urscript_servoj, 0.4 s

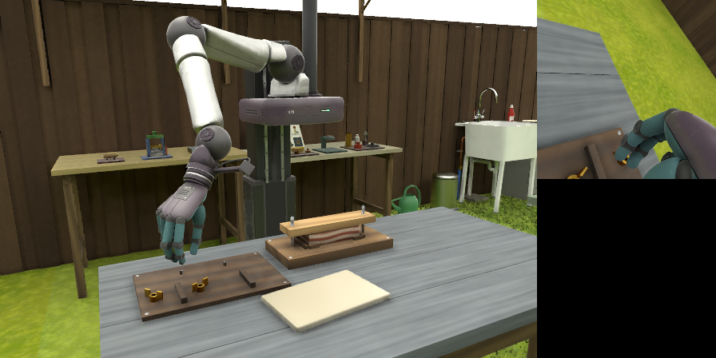R joints 74 80 42 84 49 -34 -83, 479 -434 90, -2 -5 -100, 63 -78 3, 31, tips 15 24 125, 24 70 125, 7 70 125, -10 41 66, -21 39 59. Torso joints 890. Base. Camera 1225 -573 397, -90 39 -21, 40 92 -2
servoj([1.2948, 1.4025, 0.7331, 1.4718, 0.8523, -0.5988, -1.4568])
rq_move(172)
set_thumb([0.015, 0.024, 0.125])
set_index([0.024, 0.070, 0.125])
set_middle([0.007, 0.070, 0.125])
set_ring([-0.010, 0.041, 0.066])
set_little([-0.021, 0.039, 0.059])
set_torso([0.890])
set_base([0.000, 0.000, 0.0000])

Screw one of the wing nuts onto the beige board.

servoj([1.2293, 1.5046, 0.6802, 1.1677, 1.1204, -0.4985, -1.6142])
set_thumb([0.015, 0.023, 0.125])
set_index([0.024, 0.070, 0.126])
set_middle([0.006, 0.070, 0.125])
set_ring([-0.010, 0.041, 0.065])
